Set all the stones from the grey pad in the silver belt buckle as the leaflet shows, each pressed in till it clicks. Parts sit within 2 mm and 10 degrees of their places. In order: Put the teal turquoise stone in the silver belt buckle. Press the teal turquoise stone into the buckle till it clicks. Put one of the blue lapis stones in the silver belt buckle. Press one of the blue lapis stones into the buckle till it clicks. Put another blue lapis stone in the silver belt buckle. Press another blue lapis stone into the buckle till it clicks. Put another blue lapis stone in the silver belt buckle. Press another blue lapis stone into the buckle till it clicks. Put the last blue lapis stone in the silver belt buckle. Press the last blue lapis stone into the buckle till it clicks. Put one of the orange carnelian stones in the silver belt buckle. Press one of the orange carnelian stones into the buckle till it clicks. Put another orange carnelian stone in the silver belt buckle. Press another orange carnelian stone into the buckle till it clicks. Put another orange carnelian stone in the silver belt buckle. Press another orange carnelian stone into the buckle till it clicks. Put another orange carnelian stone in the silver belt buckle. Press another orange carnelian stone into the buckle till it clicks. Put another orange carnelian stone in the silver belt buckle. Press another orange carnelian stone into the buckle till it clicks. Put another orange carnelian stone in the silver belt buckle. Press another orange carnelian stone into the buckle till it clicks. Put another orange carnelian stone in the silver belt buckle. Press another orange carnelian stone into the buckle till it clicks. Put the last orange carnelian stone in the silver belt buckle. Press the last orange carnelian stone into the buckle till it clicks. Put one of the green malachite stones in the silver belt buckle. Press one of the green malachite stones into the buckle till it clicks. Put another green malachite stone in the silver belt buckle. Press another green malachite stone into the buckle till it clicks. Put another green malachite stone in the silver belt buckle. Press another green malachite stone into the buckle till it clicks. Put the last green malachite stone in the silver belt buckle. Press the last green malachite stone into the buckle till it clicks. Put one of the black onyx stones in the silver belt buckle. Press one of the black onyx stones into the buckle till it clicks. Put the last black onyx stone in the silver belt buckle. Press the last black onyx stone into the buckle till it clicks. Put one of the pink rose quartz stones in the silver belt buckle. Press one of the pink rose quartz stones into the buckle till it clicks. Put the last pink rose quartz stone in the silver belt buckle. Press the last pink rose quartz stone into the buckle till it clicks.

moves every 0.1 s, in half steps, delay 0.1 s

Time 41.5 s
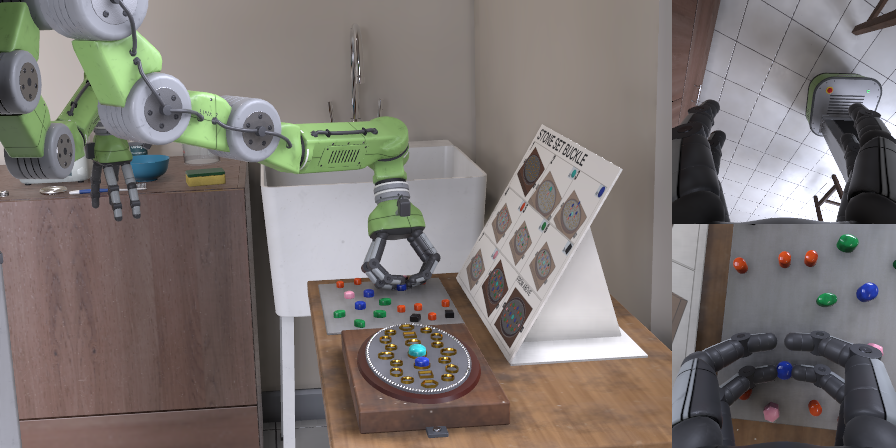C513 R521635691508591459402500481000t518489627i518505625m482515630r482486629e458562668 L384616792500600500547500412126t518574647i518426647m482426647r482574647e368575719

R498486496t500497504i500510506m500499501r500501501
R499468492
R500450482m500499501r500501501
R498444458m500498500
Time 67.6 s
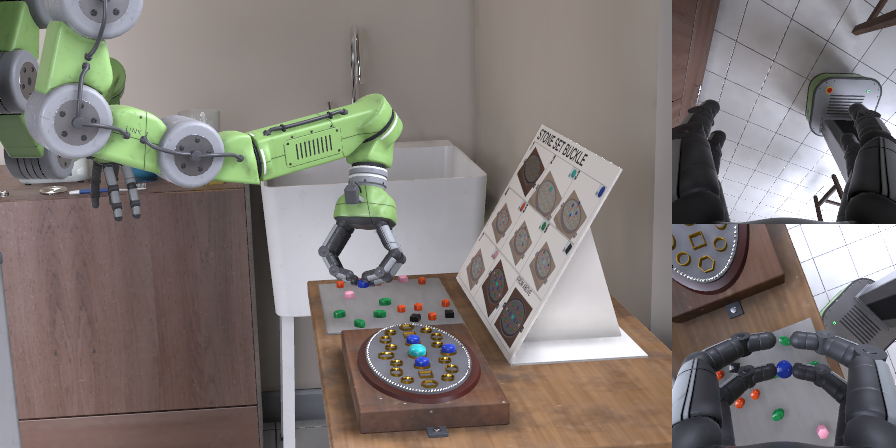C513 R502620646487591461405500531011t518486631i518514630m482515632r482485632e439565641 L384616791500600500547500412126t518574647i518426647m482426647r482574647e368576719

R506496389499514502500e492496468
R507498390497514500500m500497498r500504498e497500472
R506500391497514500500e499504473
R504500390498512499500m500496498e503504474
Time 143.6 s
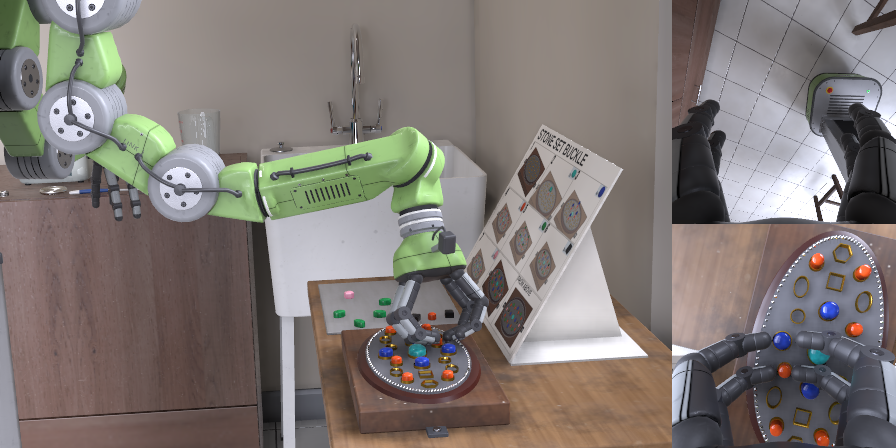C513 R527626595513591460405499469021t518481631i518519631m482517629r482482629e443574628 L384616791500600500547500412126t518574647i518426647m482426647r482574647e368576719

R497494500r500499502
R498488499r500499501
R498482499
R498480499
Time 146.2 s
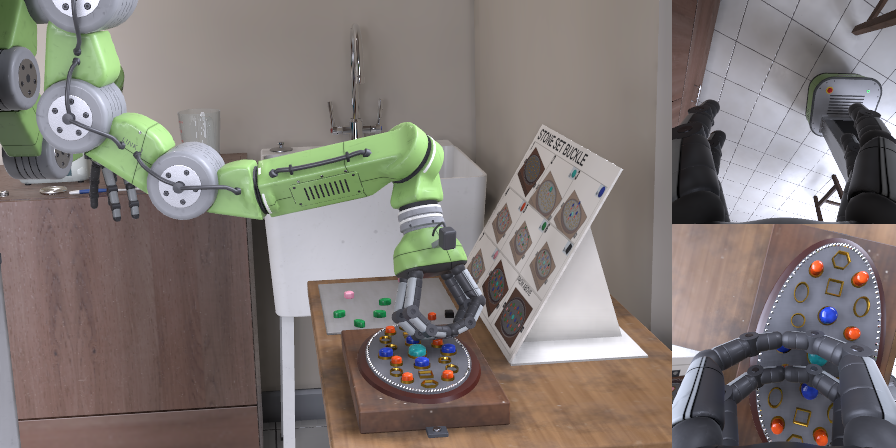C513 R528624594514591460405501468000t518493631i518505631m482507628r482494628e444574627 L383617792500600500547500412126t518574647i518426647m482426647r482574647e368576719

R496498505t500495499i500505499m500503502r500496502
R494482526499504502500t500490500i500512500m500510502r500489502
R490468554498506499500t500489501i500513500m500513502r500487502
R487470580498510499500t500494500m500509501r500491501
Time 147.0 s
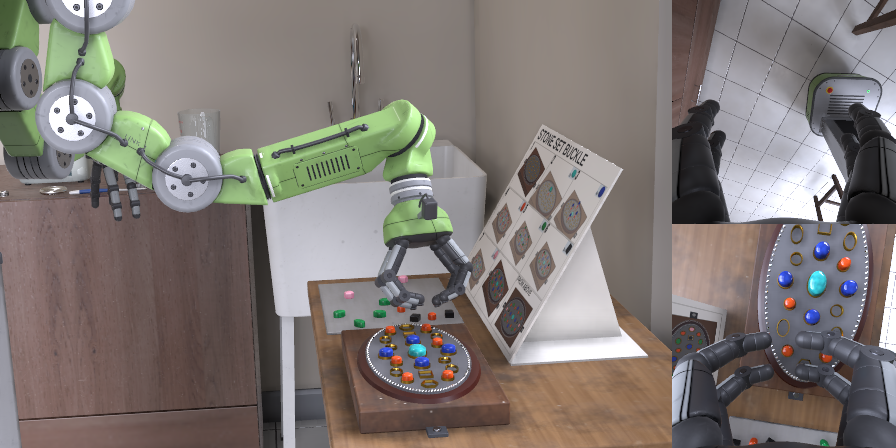C513 R524619620509590458402500480020t518482631i518518630m482518631r482481631e443572635 L384616792500600500547500412126t518574647i518426647m482426647r482574647e368576719

R485500601502516501500
R482502601503516500500
R484504603503516500500
R482512601502516501500
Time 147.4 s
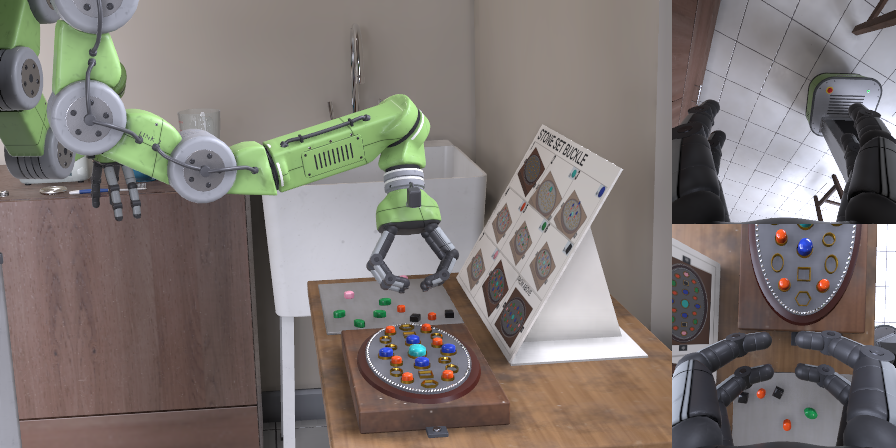C513 R521620641504590457400500492020t518482631i518518630m482518631r482481631e446570642 L384616791500600500547500412126t518574647i518426647m482426647r482574647e368576719

R483518597502516501500
R486532581502516501500e522492536 Le500502500
R491540562502516501500
R493542538503512500500
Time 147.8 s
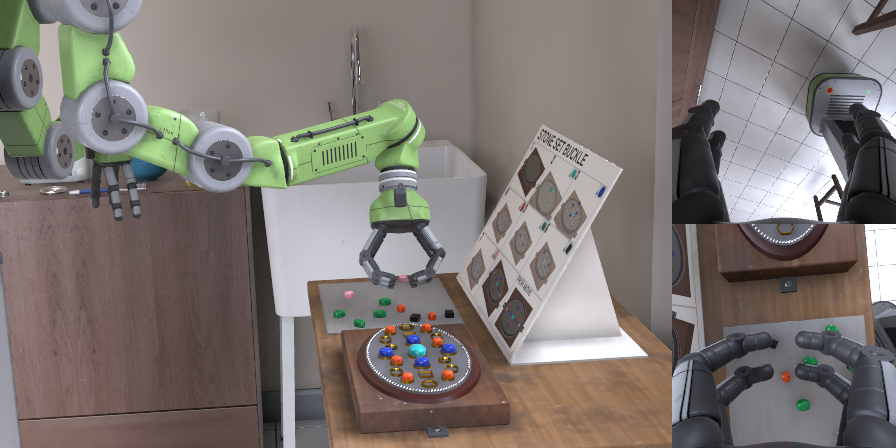C513 R518626659498590457400499504020t518482631i518518630m482518631r482481631e451569650 L384616792500600500547500412126t518574647i518426647m482426647r482574647e368576719

R496534515501508498500
R496520502
R498506499503502500500
hold
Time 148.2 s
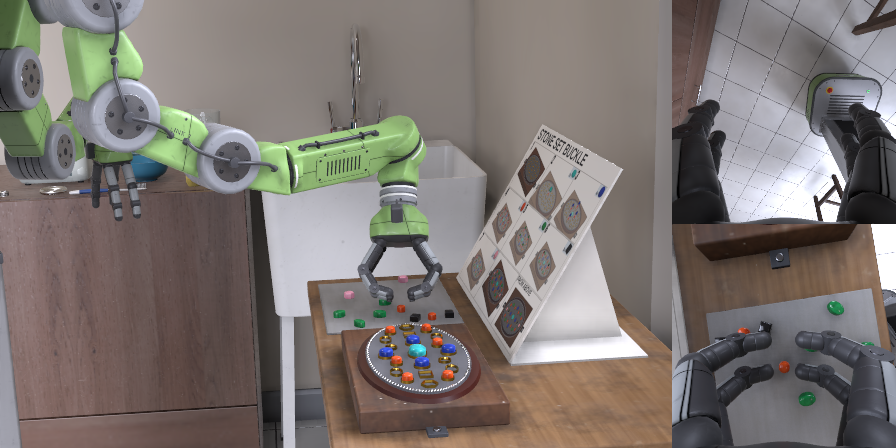C513 R517631661497590457400500507020t518482631i518518630m482518631r482481631e452570651 L384616791500600500547500412126t518574647i518426647m482426647r482574647e368576719

hold
R498508499
R500518500
R500522500
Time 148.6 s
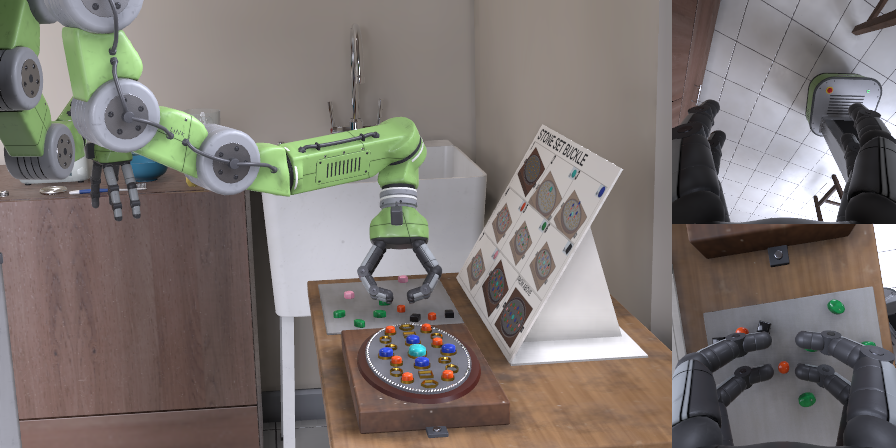C513 R517633661496591458400500508020t518482631i518518630m482518631r482481631e452571651 L384616791500600500547500412126t518574647i518426647m482426647r482574647e368576719

R500518500
hold
hold
R497502497
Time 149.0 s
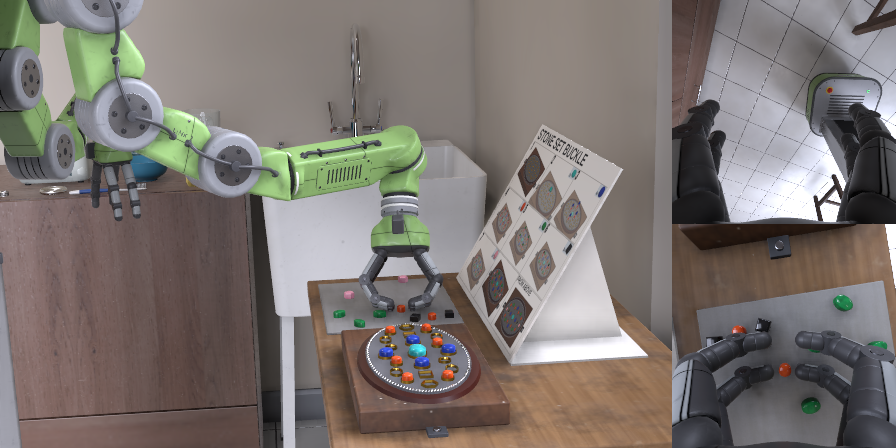C513 R518635661497591458400500508020t518482631i518518630m482518630r482482630e452571651 L384616791500600500547500412126t518574647i518426647m482426647r482574647e368576719

hold
Rt500505500i500497500m500498500r500502500
Rt500507500i500495500m500496500r500504500
Ri500495500
Ri500495500m500496501r500504501
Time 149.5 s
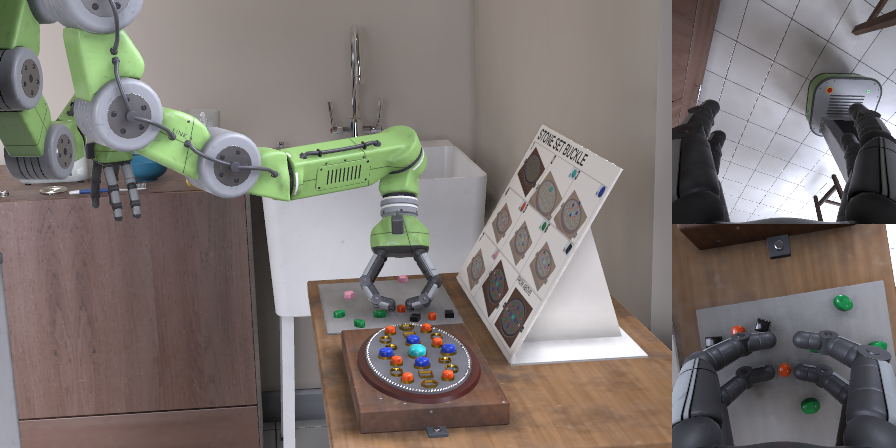C513 R518635661497591458400500508010t518488631i518514631m482515630r482484630e452571651 L384616791500600500547500412126t518574647i518426647m482426647r482574647e368576719

Rm500496501r500504501
Rt500500499i500497499m500498499r500502499
Rt500504497i500493496m500493496r500507496
Rt500507495i500489493m500488493r500512493
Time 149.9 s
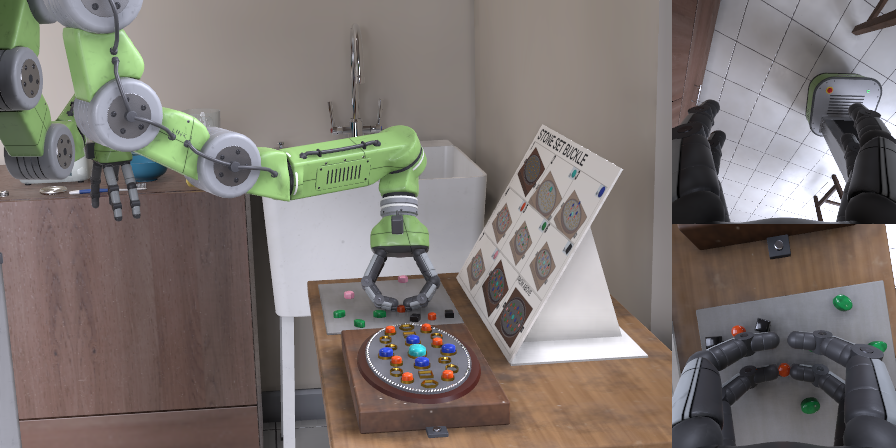C513 R517635661497591458400500508004t518490629i518510629m482513629r482487629e452572651 L384616791500600500547500412126t518574647i518426647m482426647r482574647e368576719

R498498499t500505497i500491495m500490495r500510495
R500490497t500502499i500496498m500492496r500508496
R498478496t500496503i500506504m500499502r500501502
R500460487
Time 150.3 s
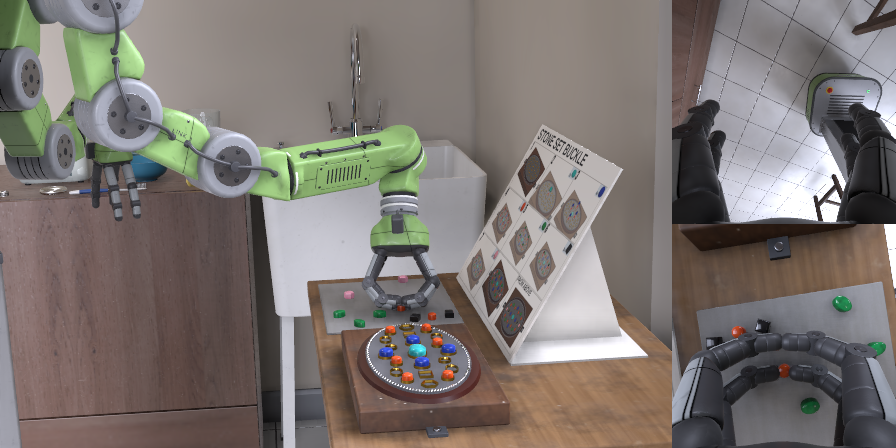C513 R517633661496591458400500508000t518492628i518506627m482512630r482487630e452571650 L384616791500600500547500412126t518574647i518426647m482426647r482574647e368576719

R501446473r500502502
R506442445
R507446418
R510460399m500497499r500503498
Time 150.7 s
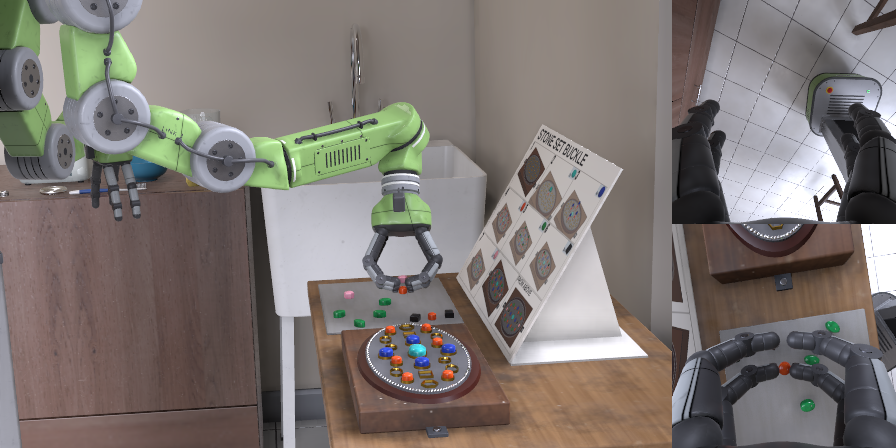C513 R519622651497591459400500507005t518489630i518511630m482513632r482487632e450568646 L384616792500600500547500412126t518574647i518426647m482426647r482574647e368576719

R510476392
R511490388r500504498
R510496390m500496498
R511498391r500504498
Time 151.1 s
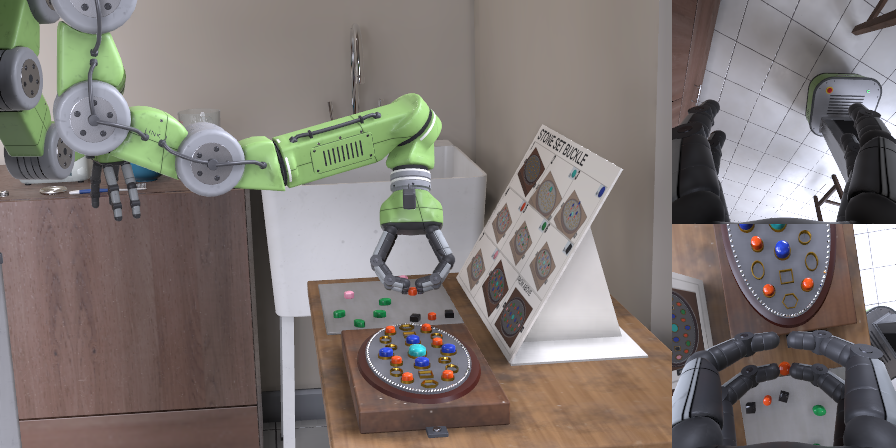C513 R521619628496591459400499508006t518489630i518511630m482513632r482488632e448569638 L384616791500600500547500412126t518574647i518426647m482426647r482574647e368576719

R511498391
R510500390m500496498r500504497
R510498390
R511498391m500495497
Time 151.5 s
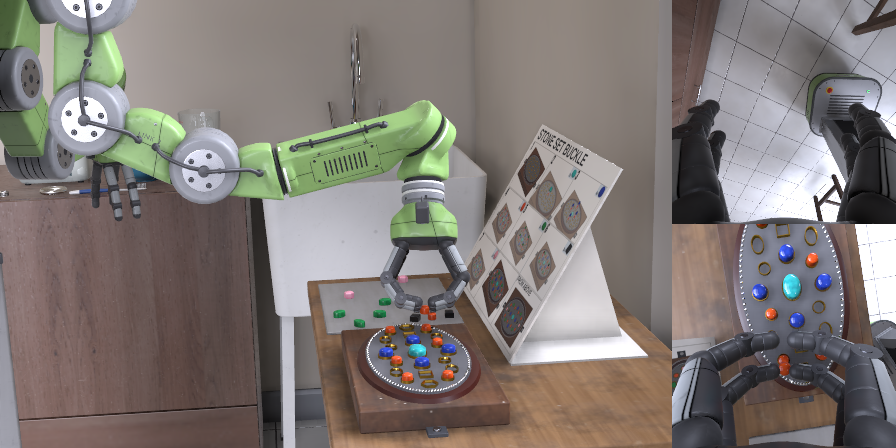C513 R523619606496591459400499508006t518489630i518511630m482513632r482488631e449569631 L384616791500600500547500412126t518574647i518426647m482426647r482574647e368576719

R510500392
R508502401r500504497
R507504415r500505497
R505510440
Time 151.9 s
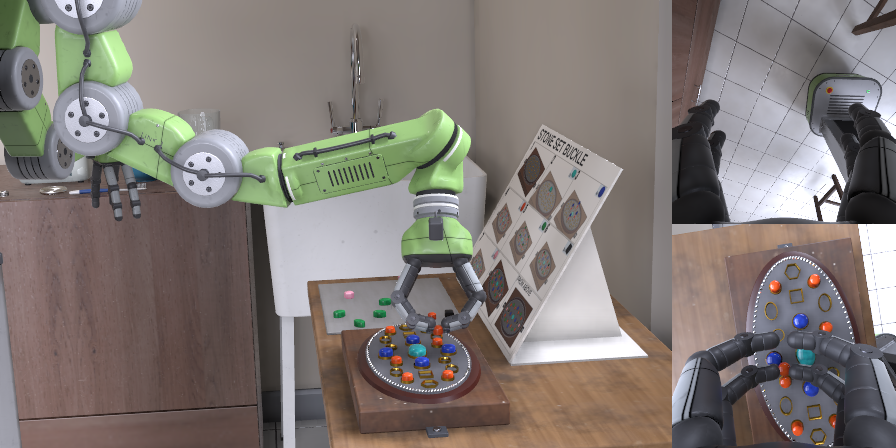C513 R526620585496591459400499508006t518489630i518511630m482512631r482488631e452569624 L384616791500600500547500412126t518574647i518426647m482426647r482574647e368576719

R502514463
R500510484m500495497
hold
R497498500
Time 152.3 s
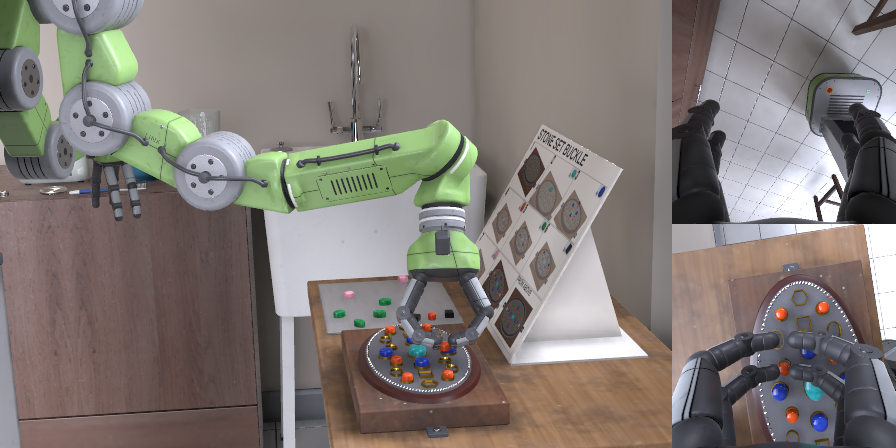C513 R526622580496591458400499508006t518489630i518511630m482512631r482488631e453569622 L384616791500600500547500412126t518574647i518426647m482426647r482574647e368576719

Rm500494497
Rr500506497
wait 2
R499500502
hold
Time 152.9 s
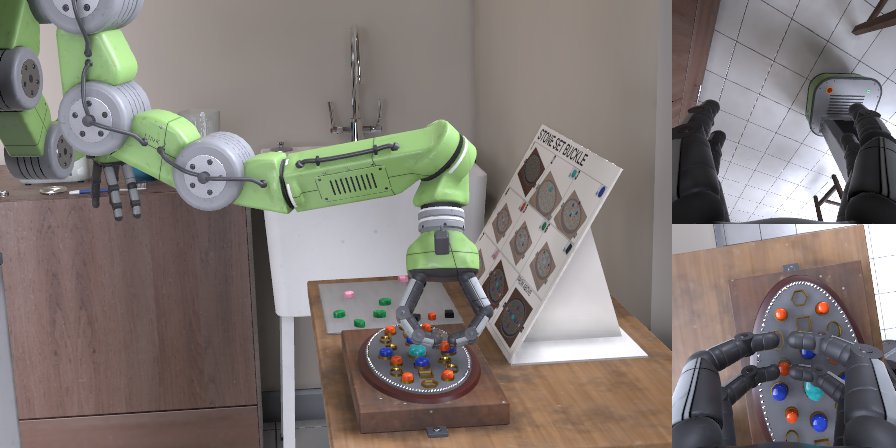C513 R526622580496591458400500508006t518489630i518511630m482512631r482488630e453569623 L384616791500600500547500412126t518574647i518426647m482426647r482574647e368576719

hold
Rr500507497
hold
R497502500
R497510497m500493497
R497516497
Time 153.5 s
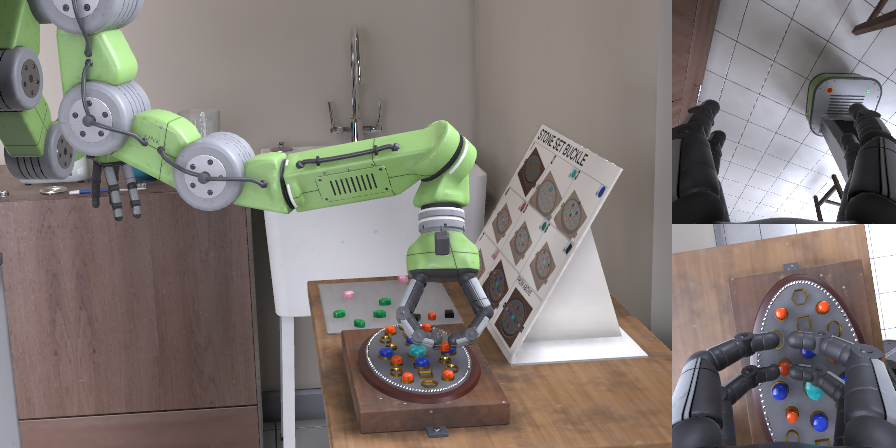C513 R526623580496591458400500508006t518489630i518511630m482512631r482488631e453570623 L384616791500600500547500412126t518574647i518426647m482426647r482574647e368576719

R498516499
R497510500
R497504500m500493497r500508497
hold
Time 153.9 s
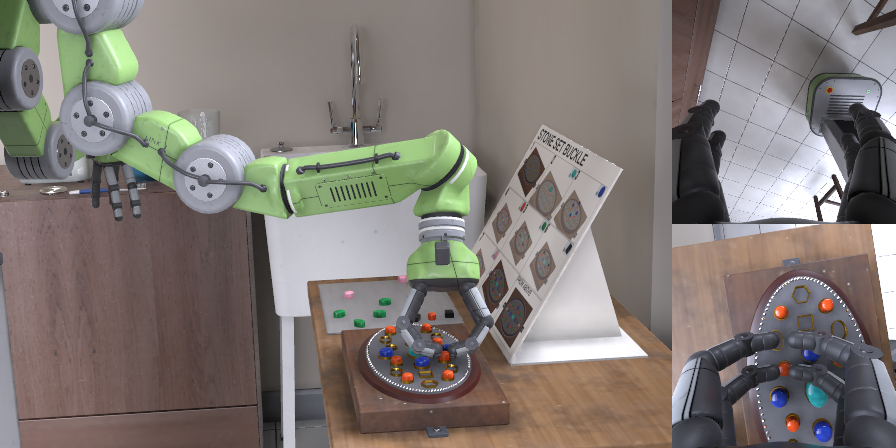C513 R526625580497591458400500508006t518489630i518511630m482512631r482488631e453570623 L384616791500600500547500412126t518574647i518426647m482426647r482574647e368576719

hold
Rt500494500i500506500m500499498r500501498
Rt500492500i500508500m500502498r500498498
Rm500504498r500496498
Rm500504499r500496499
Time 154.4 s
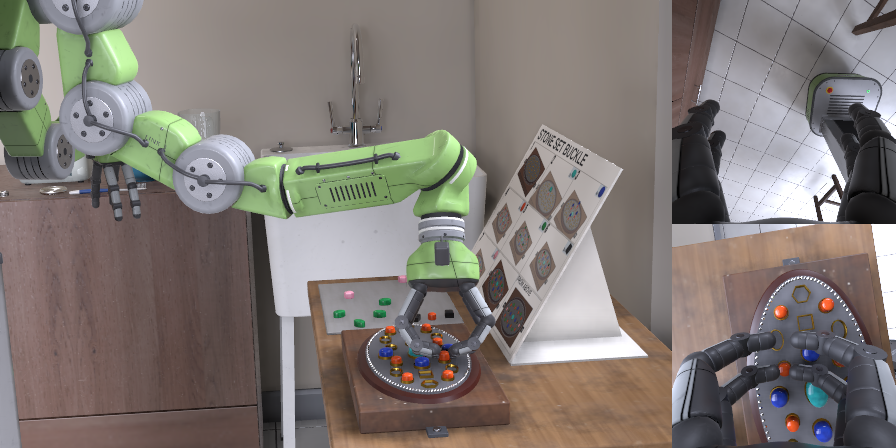C513 R526626580496591458400500508017t518482630i518516630m482513629r482487629e453571623 L384616791500600500547500412126t518574647i518426647m482426647r482574647e368576720

Rm500504500r500496500
Rm500504501r500496501
R498494499m500503502r500497502
R498488499
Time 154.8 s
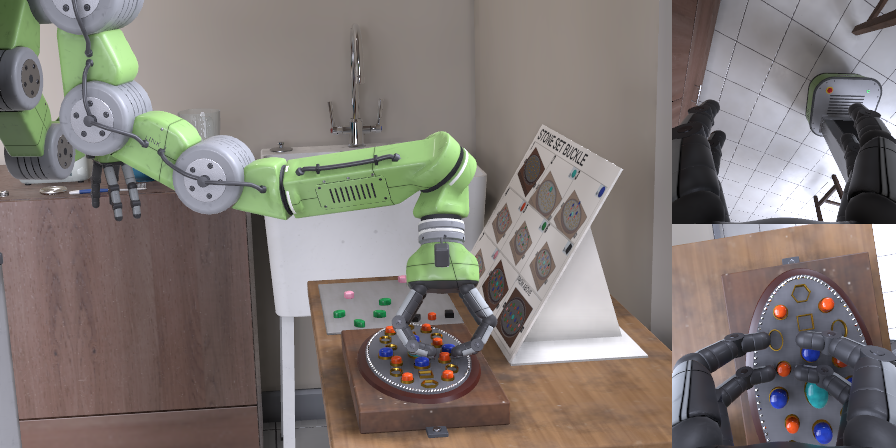C513 R526626580496591458400500508022t518481630i518519630m482518629r482482629e453571623 L384616791500600500547500412126t518574647i518426647m482426647r482574647e368576719

R497482500
R497482500
R497484500
hold
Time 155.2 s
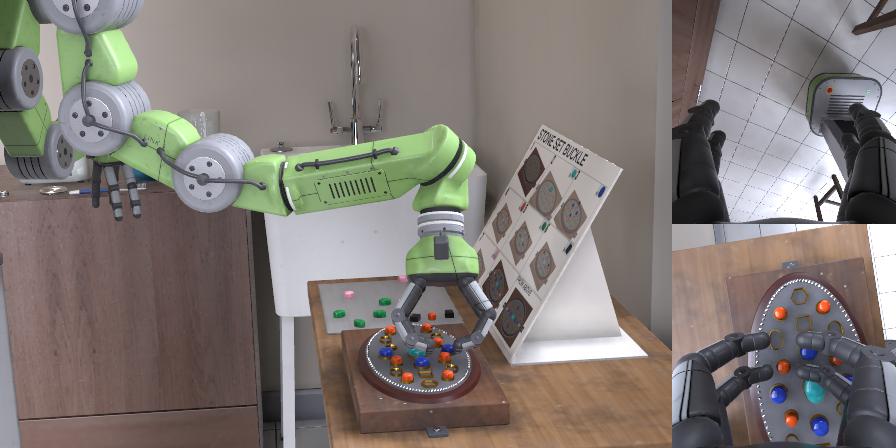C513 R526623580497591458400500507022t518481630i518519630m482519631r482481631e453570623 L384616791500600500547500412126t518574647i518426647m482426647r482574647e368576719

hold
R500500500
hold
hold
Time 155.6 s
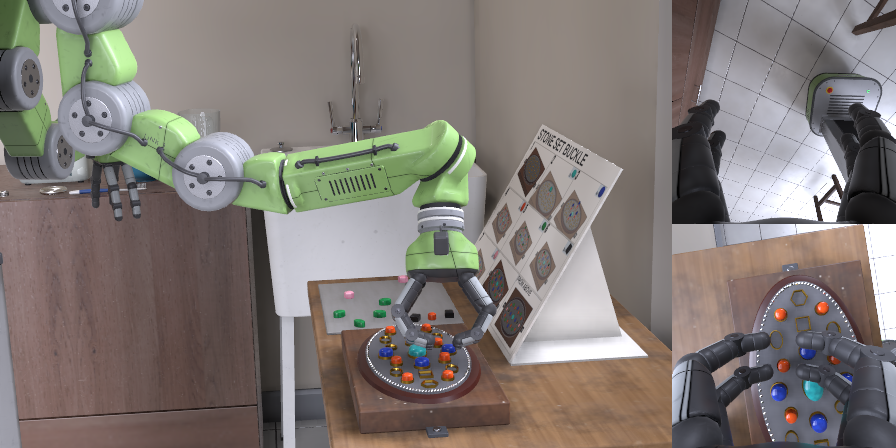C513 R526622580496591458400500508022t518481630i518519630m482519631r482481631e453569623 L384616791500600500547500412126t518574647i518426647m482426647r482574647e368576719

Rt500506500i500495500m500495500r500505500
R497500497
Ri500495500m500495500r500505500
R498500499t500503500i500495500m500495500r500505500
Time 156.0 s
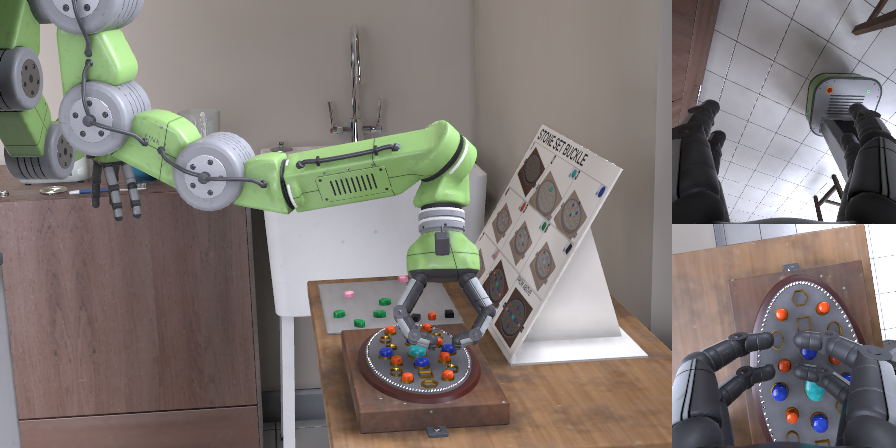C513 R526622580496591458400500508012t518486630i518515630m482515631r482485631e453570622 L384616791500600500547500412126t518574647i518426647m482426647r482574647e368576719

R498500499i500495500m500495500r500505500
Rt500503500i500495500m500495500r500505500
R498500499t500503500i500495500m500495500r500505500
R498502499t500504500i500495500m500495500r500505500
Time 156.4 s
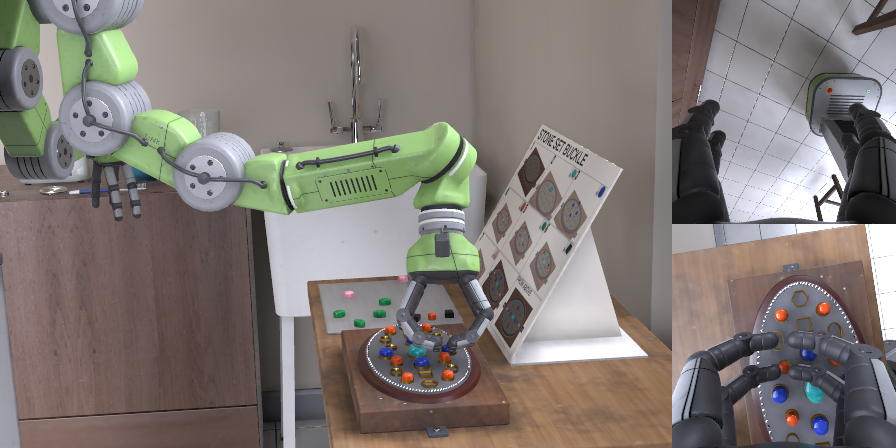C513 R526623580496591458400500508004t518489630i518509630m482510631r482490631e453570622 L384616791500600500547500412126t518574647i518426647m482426647r482574647e368576719

R498510499t500504500i500495500m500495500r500505500
R498518496t500504500i500497500
R495526493t500502500i500499500m500499500r500501500
R495534493t500502498i500496497m500495498r500504498
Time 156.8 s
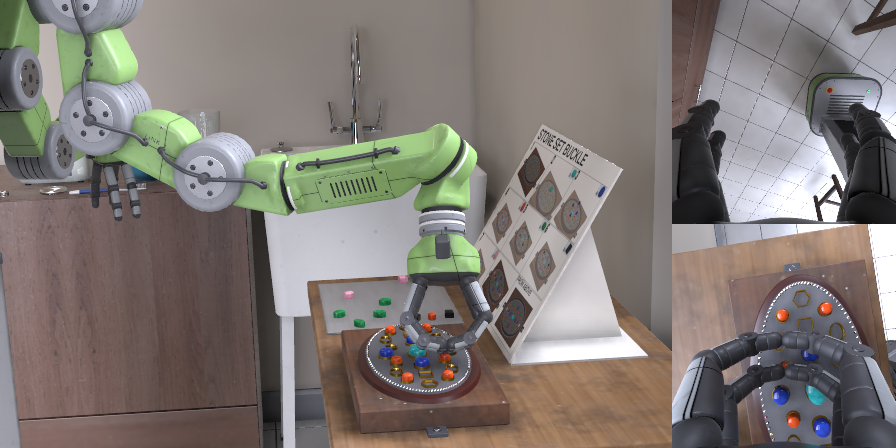C513 R526623580497591458400500507000t518493631i518506631m482507630r482493631e453570622 L384616792500600500547500412126t518574647i518426647m482426647r482574647e368576719

R495534493
hold
Ri500496498
hold
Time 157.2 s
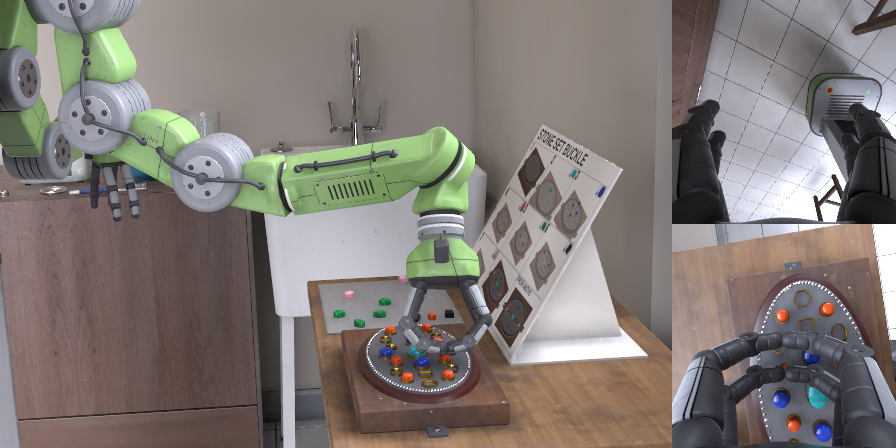C513 R526624579498591459400501507000t518493630i518505630m482508628r482493628e453570622 L384617792500600500547500412126t518574647i518426647m482426647r482574647e368576719

R495526496
R496512499t500498500i500501499m500499502r500500502
R495496506t500493501i500508500m500506503r500493503
R497480529496506502500t500490502i500513501m500511503r500489503
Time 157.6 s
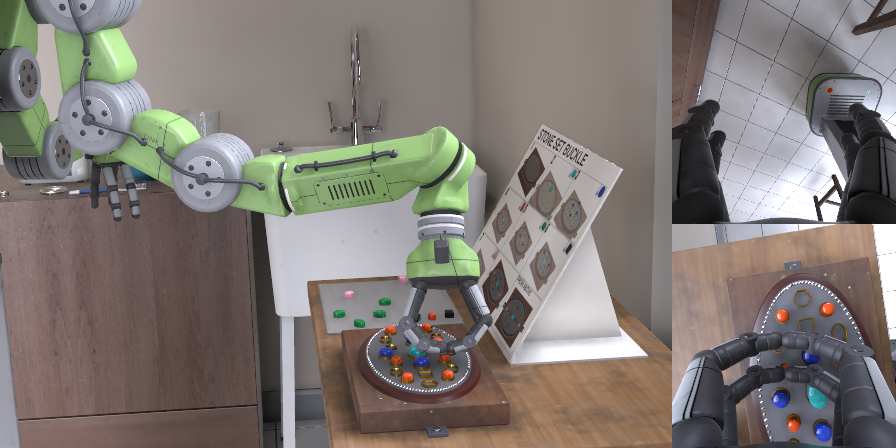C513 R526624579497591459400500508000t518491630i518506630m482507628r482493628e453570622 L384616792500600500547500412126t518574647i518426647m482426647r482574647e368576720

R497468557497512500500t500492500m500512502r500488502
R497470586497518500500i500507500m500507500r500493500
R496484603500522500500r500497500
R497496611500526500500
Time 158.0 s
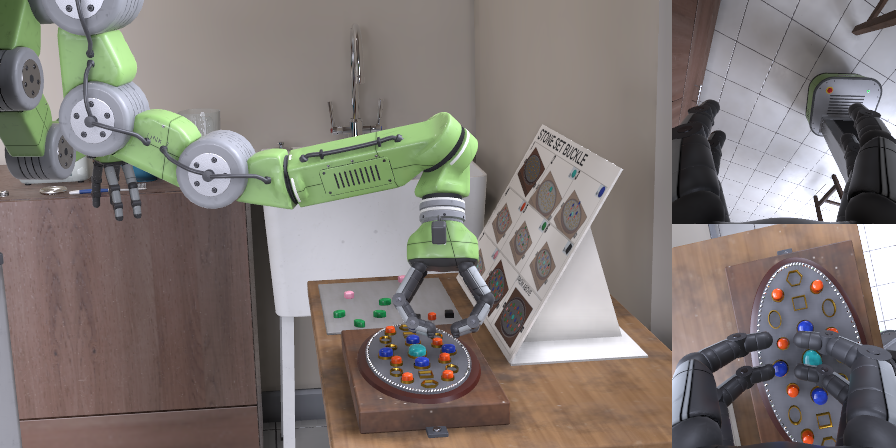C513 R526620592493590458401500517019t518482631i518518631m482518630r482482630e454568627 L384616791500600500547500412126t518574647i518426647m482426647r482574647e368576719

R499500610502528501500
R500500608502526501500
R498500607502526501500
R497502608502526501500
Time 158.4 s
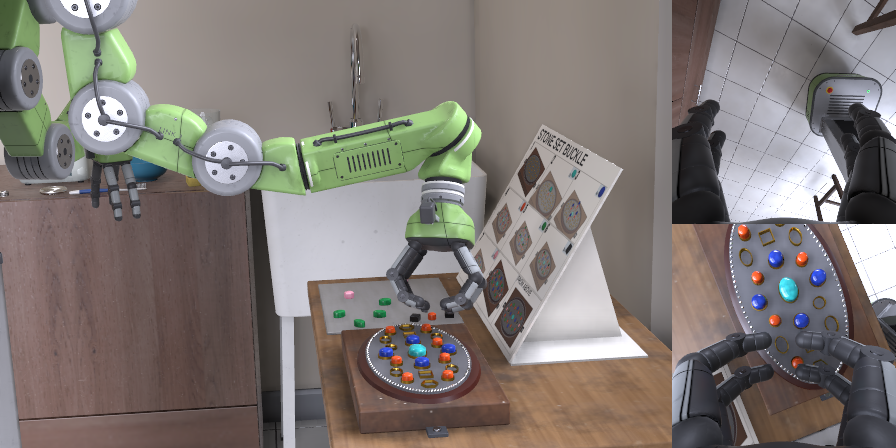C513 R526619615486590460406501534020t518482630i518518630m482519630r482481631e459566635 L384616791500600500547500412126t518574647i518426647m482426647r482574647e368576719

R499502610502526501500
R499508610502526501500
R498518604501526498500
R498530588501526498500
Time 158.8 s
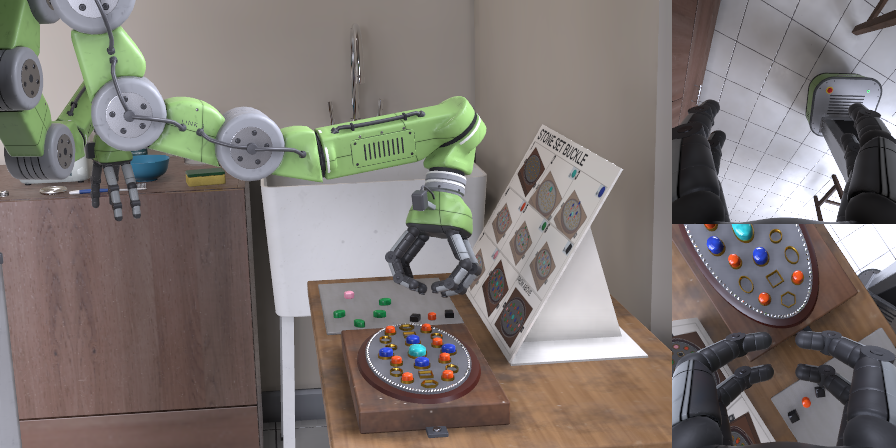C513 R526621638478590463414500551020t518482630i518518630m482519630r482481631e465563644 L384616791500600500547500412126t518574647i518426647m482426647r482574647e368576719

R497540570503526500500
R497540542503522500500
R498536519503516500500
R499520504
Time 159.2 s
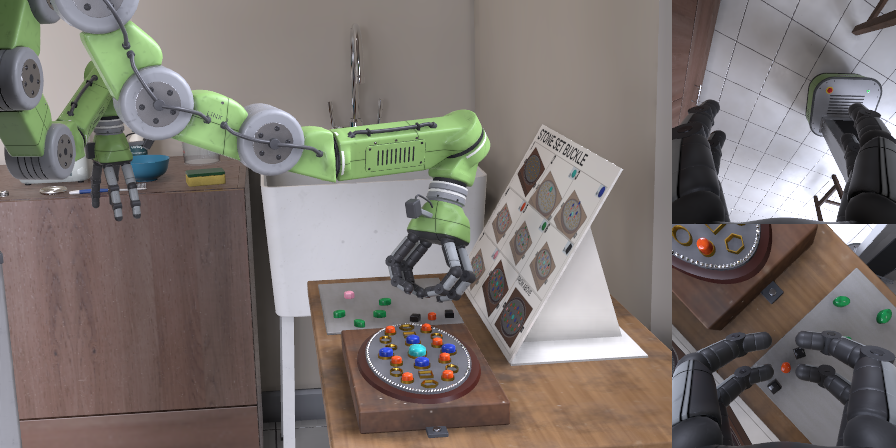C513 R525629651472590467424500565020t518482630i518518630m482519630r482481631e470564648 L384616792500600500547500412126t518574647i518426647m482426647r482574647e368576719

R498506499
hold
hold
R500510500
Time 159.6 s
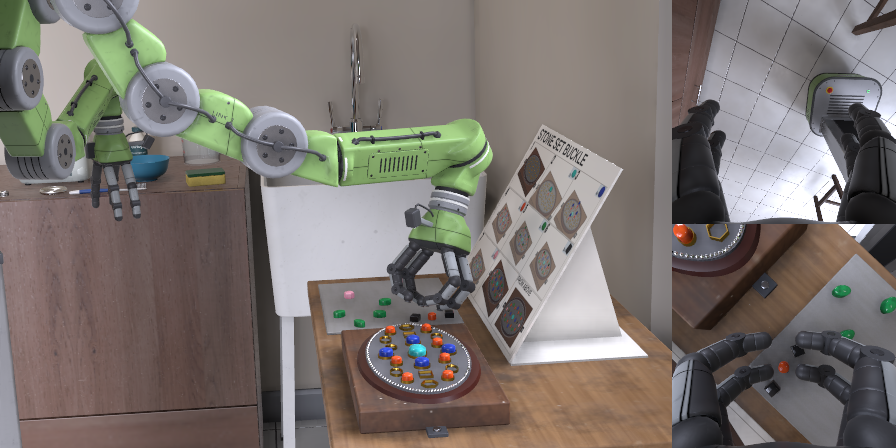C513 R525631651471591469425500567020t518482630i518518630m482519630r482481631e470564648 L384616791500600500547500412126t518574647i518426647m482426647r482574647e368576719

R500520500
R500524500
R498518499
R498510499
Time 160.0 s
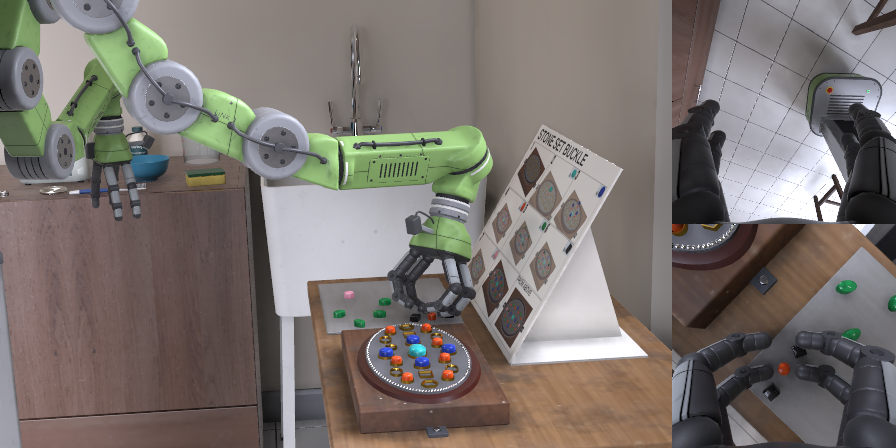C513 R526635651471590468425499566020t518482630i518518630m482519630r482481631e471565648 L384616791500600500547500412126t518574647i518426647m482426647r482574647e368576719

hold
Rm500499501
R498502499500500500500
Rt500504500i500498500m500498501r500502501
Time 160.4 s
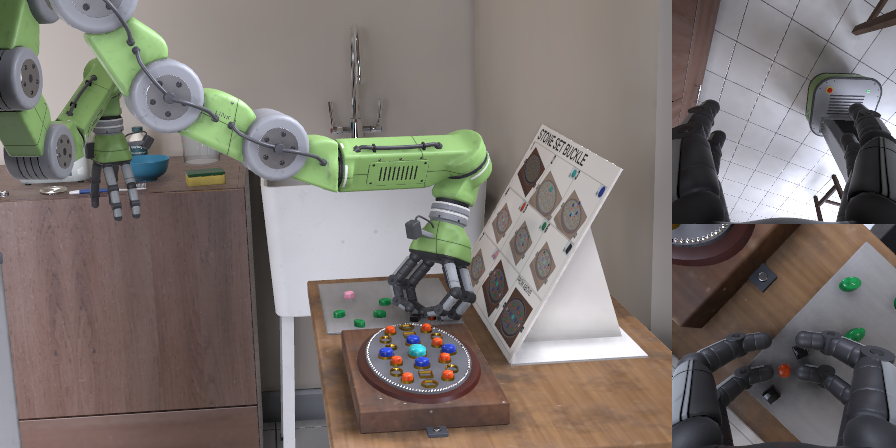C513 R526635651472591469425500567020t518482630i518518630m482519630r482482630e471565648 L384616791500600500547500412126t518574647i518426647m482426647r482574647e368576719

Rt500505500i500495500m500496501r500504501
Rm500496500
Rt500503500i500495500m500495500r500505500
Rt500500501i500499500m500498500r500502500
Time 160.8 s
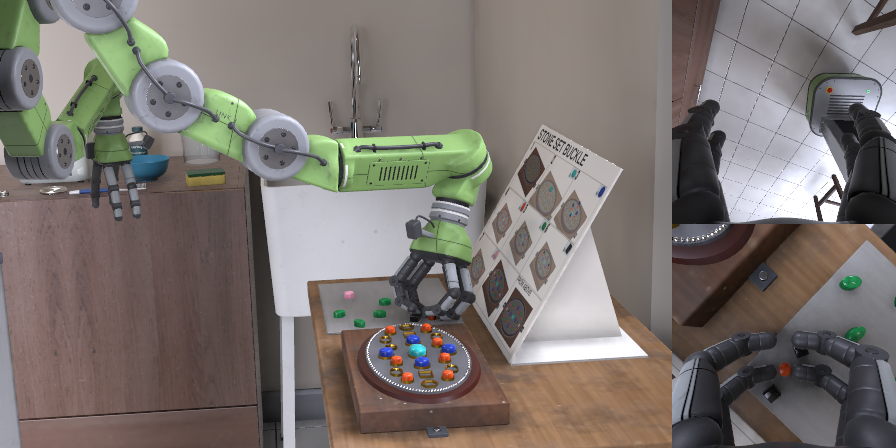C513 R526635651472591469425500567010t518487630i518514630m482514630r482485630e471565648 L384616791500600500547500412126t518574647i518426647m482426647r482574647e368576719

Rt500502498i500494497m500494497r500506497
Rt500507494i500487492m500488493r500513493
Rt500511493i500483489m500483490r500517490
Rt500507496i500489494m500485492r500515492
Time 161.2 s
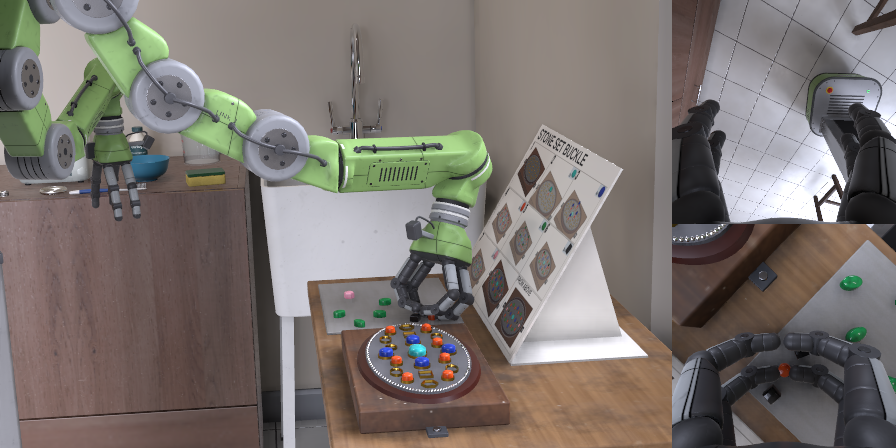C513 R526635651472591469425500567000t518492626i518505625m482512629r482488629e471565648 L384616791500600500547500412126t518574647i518426647m482426647r482574647e368576719

Rt500502499i500496498m500488494r500512494
R496498499t500498501i500501501m500494497r500506497
R497490497t500496504i500507505m500499502r500501502
R497478495
R494460488500496500500
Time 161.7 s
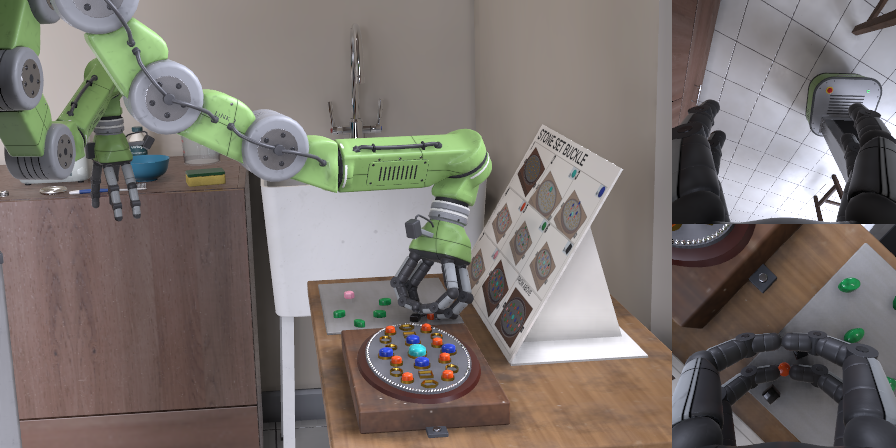C513 R526633651472591469425500567004t518489630i518509630m482513631r482487631e470565648 L384616791500600500547500412126t518574647i518426647m482426647r482574647e368576719

R490446474500490500500i500502501m500498500r500502500
R482442446500484500500
R475446420499478502500m500497499r500503499
R469460402499476502500
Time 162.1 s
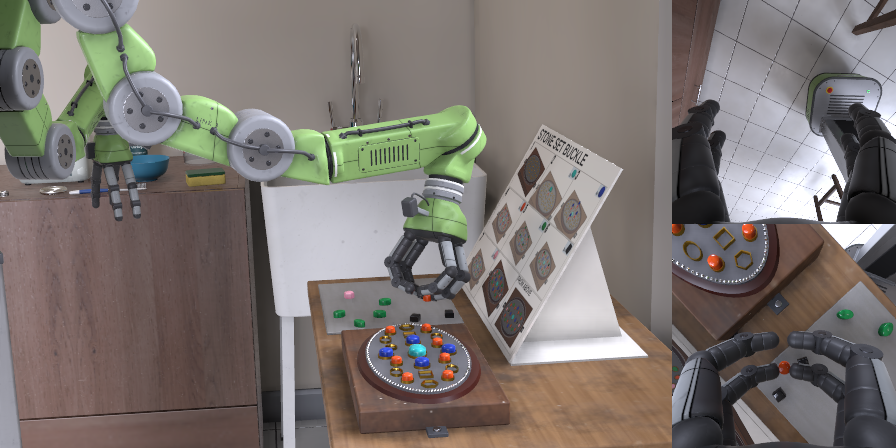C513 R523623641476591466419500558006t518488631i518511631m482513632r482487632e463565643 L384616791500600500547500412126t518574647i518426647m482426647r482574647e368576719

R468476394499476502500
R466490390499476502500m500497499
R466496393497476503500m500497498r500504498
R466498393496476502500m500496498
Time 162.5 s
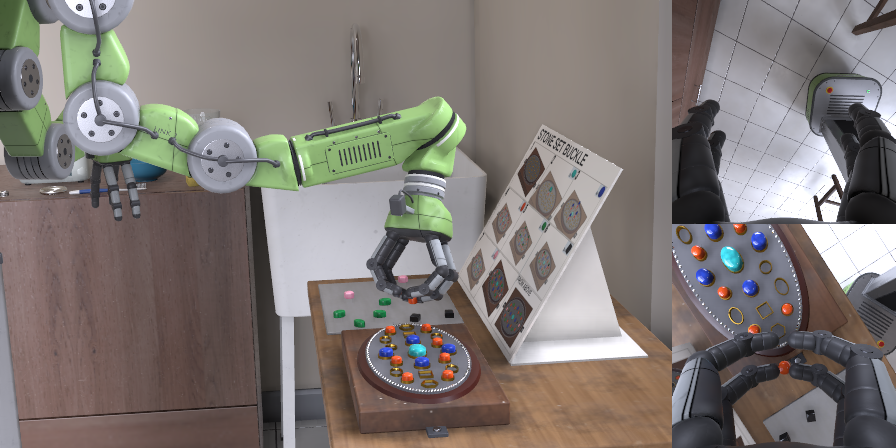C513 R516619619482591463410500543006t518488631i518511631m482512632r482488632e451567635 L384616791500600500547500412126t518574647i518426647m482426647r482574647e368576719

R466500393497474500500
R469502402498474499500
R473504416497476500500m500496498r500504498
R481510441497482500500r500504497
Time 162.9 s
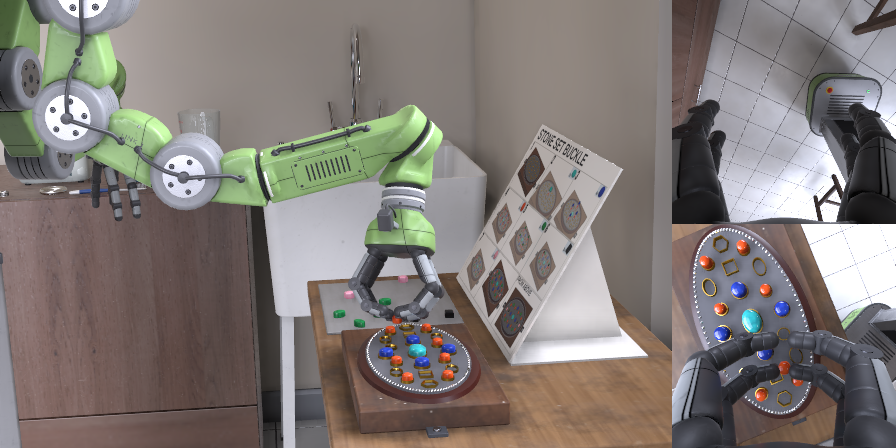C513 R510620600489591460404500527006t518488631i518511631m482512631r482488632e441571629 L384616791500600500547500412126t518574647i518426647m482426647r482574647e368576719

R487514461499486502500
R494512482m500496497r500505497
hold
Rm500495497
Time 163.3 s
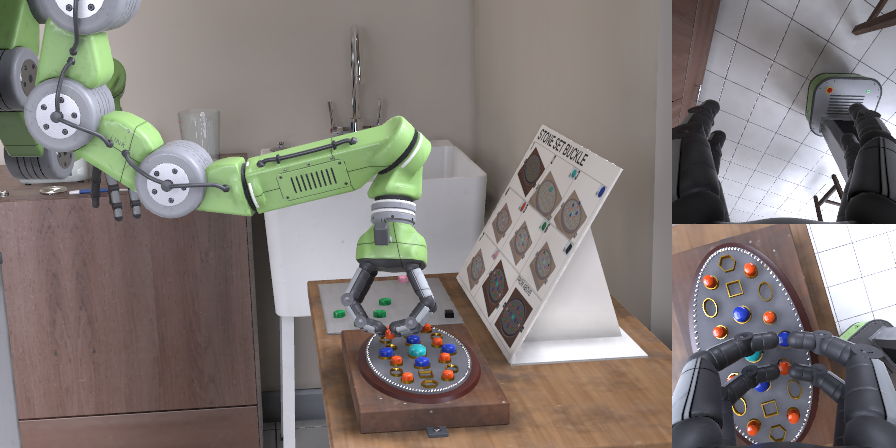C513 R509622594491591459402499521006t518488631i518511631m482512631r482488631e439573628 L384616791500600500547500412126t518574647i518426647m482426647r482574647e368576720

hold
R498500499
R498508499
R498516499
